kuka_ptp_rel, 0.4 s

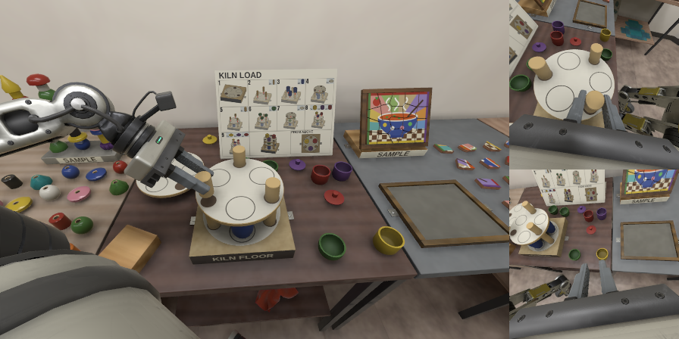R joints 112 73 -95 130 -80 59 9, 399 -166 275, 40 50 -77, 77 -64 -1, 19. L joints 103 114 -102 138 -65 58 -43, 294 272 193, 35 -61 -71, -87 -50 0, 30. Torso joints 375. Base. Head 32 43. Camera 111 44 474, 63 39 -68, 53 -85 0

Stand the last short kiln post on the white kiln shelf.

L: PTP_REL {A1 -0.48, A2 0.28, A3 -0.69, A4 0.11, A5 -0.29, A6 -0.71, A7 -0.90}
L: GRIP(21.7)
